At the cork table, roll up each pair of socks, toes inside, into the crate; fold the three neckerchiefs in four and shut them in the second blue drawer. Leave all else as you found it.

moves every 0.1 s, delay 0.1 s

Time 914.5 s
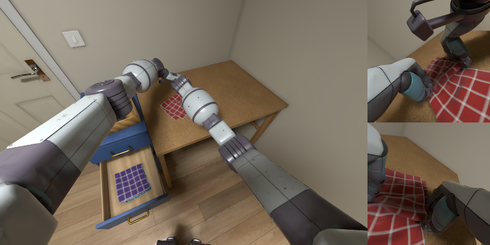C552 R520668423501600500592499539050t521524653i529597655m506591654e548620310 L493660452514599505407515466000t521447651i530431654m506434653e436579340 E503552

Rt501509499i500493499m500498500
Rt501512498i500491499m500497499
Rm500497499
R501504500t500506499i500498500m500498500
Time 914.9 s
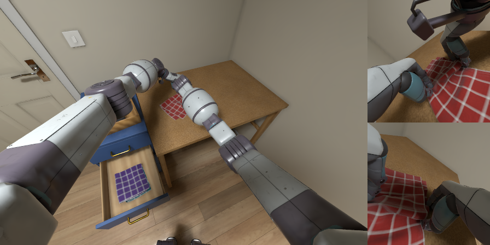C552 R520668423501600500592499539041t522528653i529591654m506590654e548620309 L493660452514599505407515466000t521447651i530431654m506434653e436579340 E503552

Rt500501500
hold
Rt500499500i500502500
R501504500499500500500
R501504500499500501500t500499501
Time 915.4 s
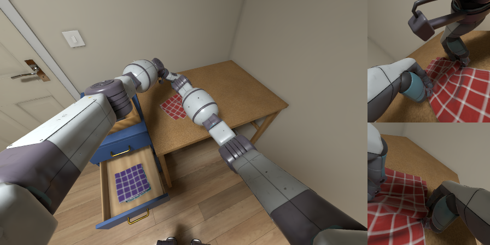C552 R520668423501600500592499539036t522532652i529589654m506588654e548620309 L493660452514599505407515466000t521447651i530431654m506434653e436579340 E503552

R500504500499500502500t499498501
R499504499t499498501
Ri500497501m500498501
R498504499t500500501m500497500
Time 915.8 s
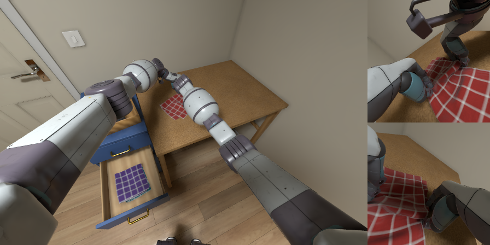C552 R520668423499600500592501539038t522531653i529590654m506588654e548620310 L493660452514599505407515466000t521447651i530431654m506434653e436579340 E503552

R497505499t500502500m500496500
R497505499t500504500i500494500m500496500
R497505499t500504500m500496500
R497504499t500504500i501492499m500496500
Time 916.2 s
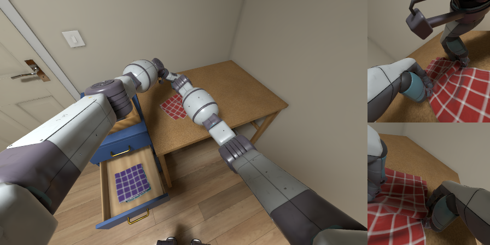C552 R520668423500600500592500539035t521532653i529590655m506584654e548620310 L493660452514599505407515466000t521447651i530431654m506434653e436580340 E503552

R496504498t500504500i501491499m500496500
Rt500504500m500496500
R497504499t500504500i500493500m500496500
R497504499t500504500i500493500m500496500
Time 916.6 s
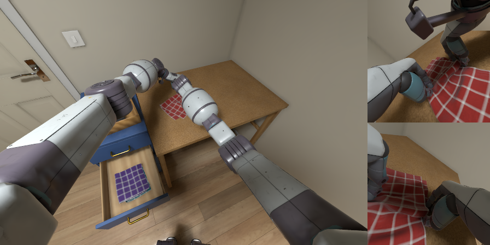C552 R519668422500600500592500538025t522537653i530585655m506579655e548620309 L493660452514599505407515466000t521447651i530431654m506434653e436579340 E503552

R497504499t500504500i500493499m500496500
R497504499t500504500i500490499m500496500
R497504499t500504500i500490499m500495500
R496504498t500505500m500496500
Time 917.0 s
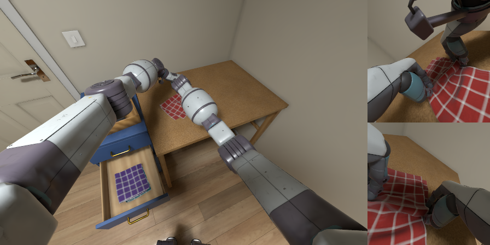C552 R519668422500600500592500538017t522541653i530582655m506574655e547620309 L493660452514599505407515466000t521447651i530431654m506434653e436579340 E503552

Rt500505500i500491499m500495500
R497504498t499505500i500491499m500495500
Rt499505500i500491499m500495500
Rt500505500i499491499m500495500
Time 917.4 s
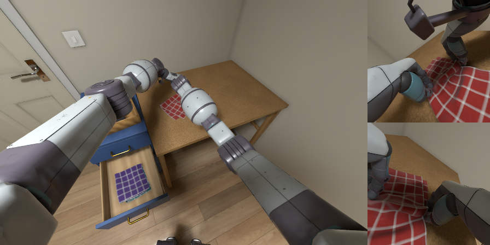C552 R518668422500600500592500538005t522546654i530576656m506569655e547620309 L493660452514599505407515466000t521447651i530431654m506434653e436579340 E503552

Rt500505500i499491499m500494500
Rt500505500i500490499m500495500
Rt500505499i500490498
R498505499i500492498m500498499
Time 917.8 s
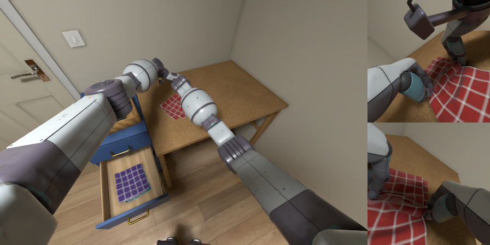C552 R518668422500600500592500538000t521551654i530571657m506562655e547620309 L493660452514599505407515466000t521447651i530431654m506434653e436579340 E503552

Rt501513495i499486495m501495497
Rt502523491i499480492m501492496
Rt503528488i498477490m501491495
R498503499
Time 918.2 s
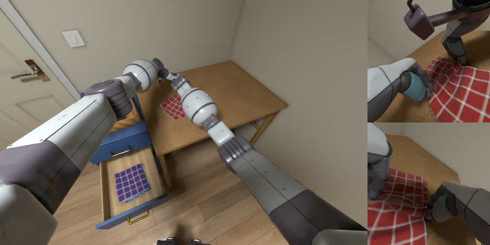C552 R518668422500600500592500538000t521552653i531569656m506560654e547620309 L493660452514599505407515466000t521447651i530431654m506434653e436579340 E503552

R499501499
R500499499
R501496500
R500493500500499500500
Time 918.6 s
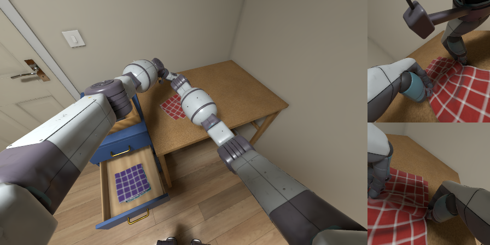C552 R517668421500600499592501539000t519553653i524569656m506560654e547620309 L493660452514599505407515466000t521447651i530431654m506434653e436579340 E503552

R500492500500497500500
R499493499500497500500
R500494499500497500500
R499494500500496500500
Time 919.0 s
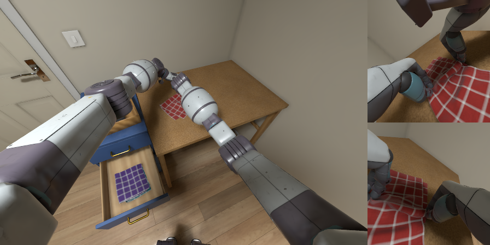C552 R517664421500600500591500542000t519553653i524569656m506560654e548620309 L493660452514599505407515466000t521447651i530431654m506434653e436579340 E503552

R499494500499496500500
R499494500499497500500
R499495500500498500500
hold
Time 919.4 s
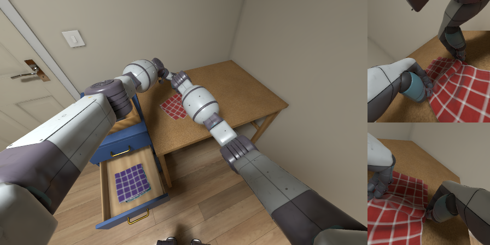C552 R517662421500600499589501546000t519553653i524569656m506560654e550620309 L493660452514599505407515466000t521447651i530431654m506434653e436579340 E503552

hold
hold
R500500499500498500500 L500499500
R500500499500496500500 L500499500500500501500
R501500499500495500500 L500497500500501501500
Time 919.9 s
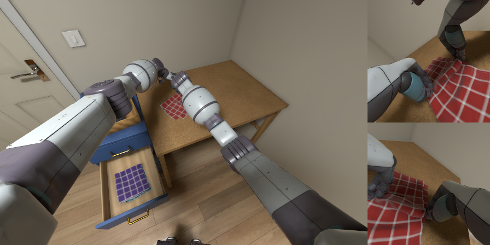C552 R517661421500600499588500548000t519553653i525569656m506560654e550620309 L493660452514599505407515466000t521447651i530431654m506434653e436579340 E503552

R501498499500494500500 L500497500500502501500
R501497499500493500500 L500496500499502501500
R500497500500493500500 L500496499499502502500
R500496500500494501500 L500494500499502502500
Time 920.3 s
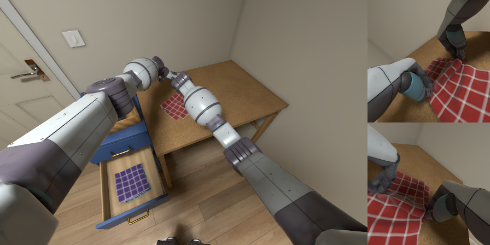C552 R517661421500600499583500555000t519553653i525569656m506560654e553622308 L493659452513599504406513468000t521447651i530431654m506434653e438578340 E503552

R500495500500494501500 L498494500500502501500
R500495499500493500500 L499493500500502501500
R500495499501493500500 L499494500
R499493499501494500500 L500492500499501502500
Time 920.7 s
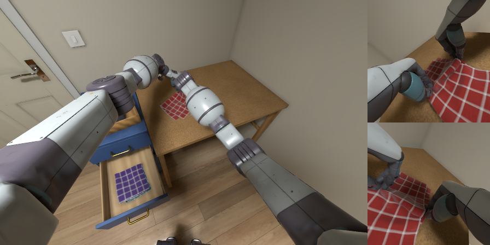C552 R517659421500600500578500563000t519553653i525569656m506560654e556622307 L492656452510599504405511471000t521447651i530431654m506434653e438576341 E503552

R499490499501495499500 L498492499499500502500
R499488499501495499500e509497502 L498490498499500503500
R498486498501495499500 L496491498499500503500
R497485498501494499500 L498489498499500502500e487490502
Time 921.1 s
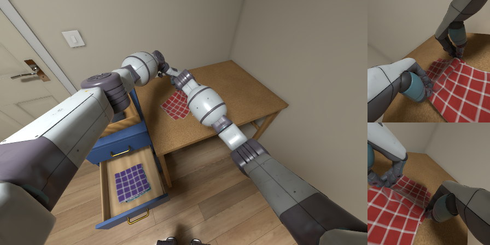C552 R517654421501600502573498569000t519553653i525569656m506560654e560622306 L492653451507600503405507471000t521447651i530431654m506434653e435574341 E503552

R497484498501495499500 L498489498499499502500
R498485499500496499500 L498488498499499502500
R497485499500496500500 L498488497
R497486499 L497488498499500501500
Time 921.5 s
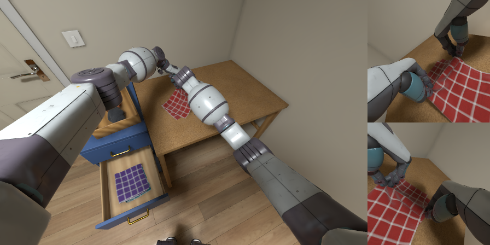C552 R515648420503600503568496573000t519553653i525568656m506560654e562621307 L491648451504600501405504470000t521447651i530431654m506434653e430570342 E503552

R498486499499497501500 L497487499
R497486499 L498486499
R498486499499498500500 L497486498500499501500
R497487498499498500500 L498487498
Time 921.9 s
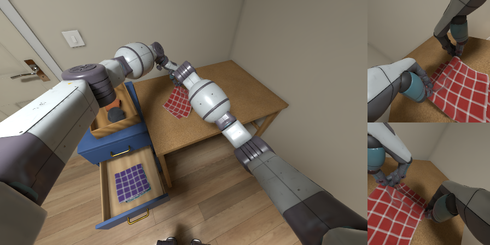C552 R515642419502600502565497576000t519553653i525568656m506560654e563620308 L489642450503600501405503470000t521447651i530431654m506434653e426567342 E503552

R497487499499498500500 L497486499
R498490499500498501500 L497488499
R499493500 L499492499
R500496500500499500500 L500497499
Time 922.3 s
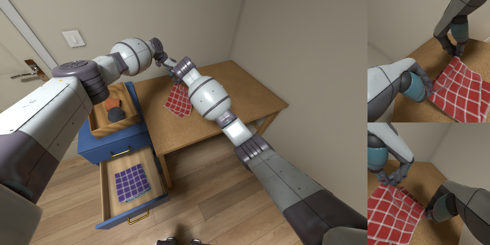C552 R514637419501600502563498577000t519553653i525568656m506560654e563619309 L488637449502600501405502469000t521447651i530431654m506434653e421565342 E503552

L500499500
hold
hold
hold
R499496499 L499496499
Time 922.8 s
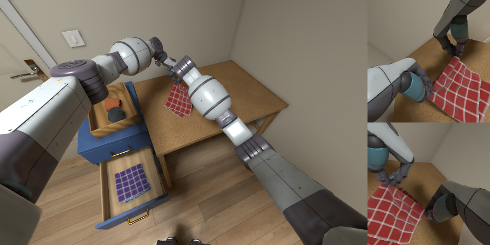C552 R513637419501600502563498578000t519553653i525568656m506560654e563619309 L488637449502600501405502469000t521447651i530431654m506434653e420564342 E503552

R498492498 L498491498
R496487497e501494504 L495486497500499500500e487489499
R495485496500499500500 L494485495
R495483496 L494484495
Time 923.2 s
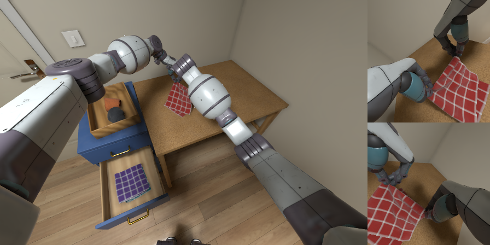C552 R513634418501600502563498578000t519553653i525568656m506560654e563618310 L487634449502600501405502469000t521447651i530431654m506434653e417562342 E503552

R495485495499499500500 L494485494499499500500
R494485495 L494485494
R494485495 L493485495
R493486495500499500500 L492486494500499500500
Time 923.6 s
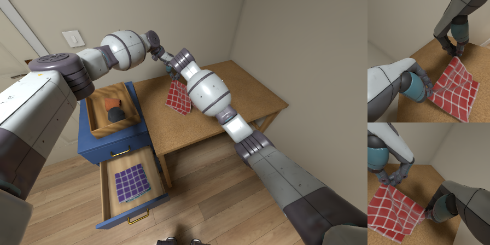C552 R510627416501600502562498579000t519553653i525568656m506560654e562616312 L485627447502600500405502468000t521447651i530431654m506434653e411559341 E503552

R493487495500498500500 L492486493
R493486494500498499500 L491486492500498499500
R493487493501498499500 L492487492500498499500e480491494
R493487493 L491488492500498499500e480490494
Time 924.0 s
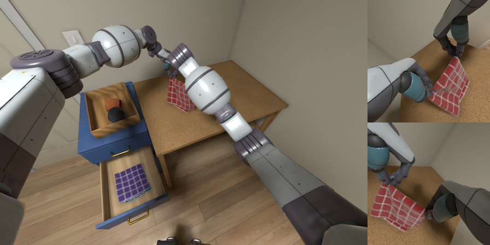C552 R508622414502600502560498580000t519553653i525568656m506560654e561615313 L482622444502600501406502466000t521447651i530431654m506434653e404556339 E503552

R493488493500498500500 L491487491500498499500
R492487493500498500500 L491487491
R492489492500498500500 L490489490500498499500
R491489492500498499500 L490489490
